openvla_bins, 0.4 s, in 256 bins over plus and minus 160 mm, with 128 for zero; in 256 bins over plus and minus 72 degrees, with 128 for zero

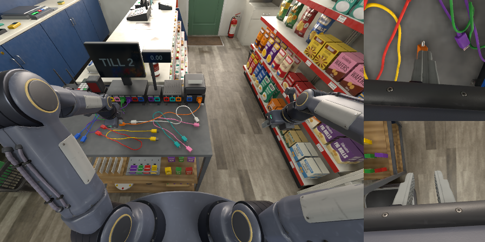R 382 18 616, 0 31 95, 100 -1 1, 31. L -330 5 750, -6 33 94, -3 -94 33, 0. Base. Head 0 52. Camera 1505, 0 -62 -79

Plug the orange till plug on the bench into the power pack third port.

128 128 128 128 128 128 72 128 134 126 128 128 128 0 128 128 128 128 128
